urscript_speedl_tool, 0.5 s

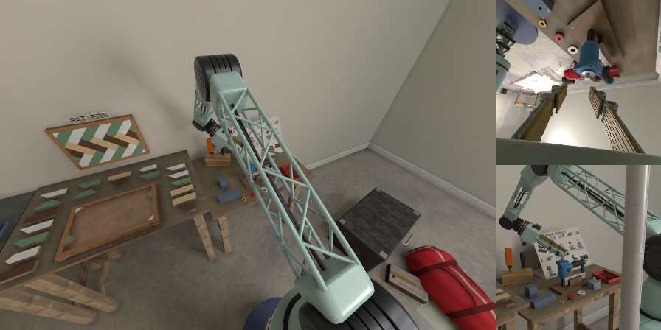R 12 625 797, 80 56 -22, 28 -1 96, 59. Base. Head -18 41. Camera 867, 0 66 75, 100 0 0

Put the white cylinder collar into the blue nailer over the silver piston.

speedl(in_tool([-0.034, -0.023, 0.049, 0.33, 0.53, 0.30]), a=5)
rq_move(169)
set_base([0.000, 0.000, 0.000])
set_head([0.00, 0.00])
